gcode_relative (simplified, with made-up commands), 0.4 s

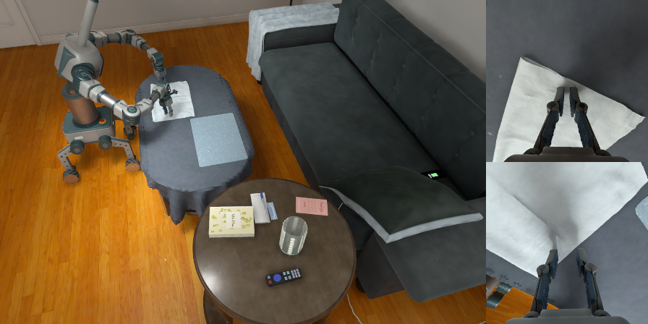R 561 -211 47, 0 1 -100, 68 -73 -1, 32. L 556 166 21, 0 0 -100, 93 38 0, 9. Base. Camera 591 -1987 1521, 18 63 -75, 97 -26 1

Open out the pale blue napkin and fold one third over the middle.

T1 G91 G1 X6.2 Y-6.0 Z-0.1
T2 G91 G1 X22.2 Y9.5 Z0.1 A-0.1 B0.0 C-0.1 S11.5
